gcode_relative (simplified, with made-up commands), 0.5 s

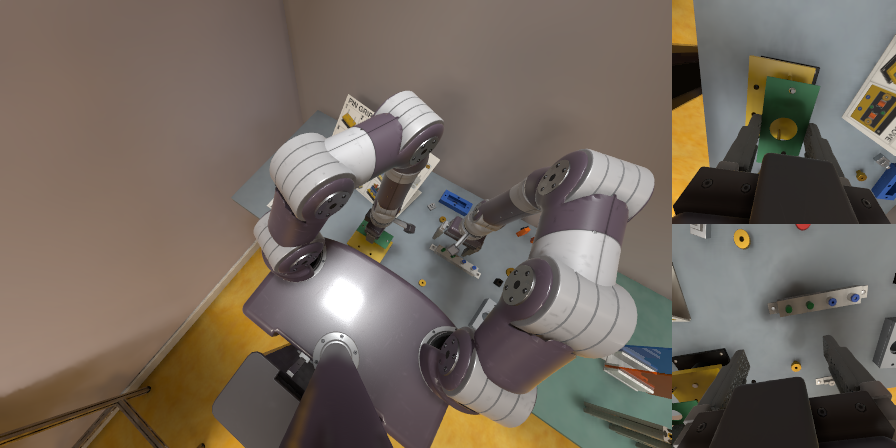R 410 -136 150, 0 0 -100, 0 -100 0, 94. L 307 90 134, 1 0 -100, 100 -1 1, 55. Base. Camera -10 33 917, 31 22 -92, 57 -82 0

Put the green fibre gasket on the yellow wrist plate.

T2 G91 G1 X-0.2 Y0.5 Z-51.3 A0.0 B0.0 C0.0 S45.1
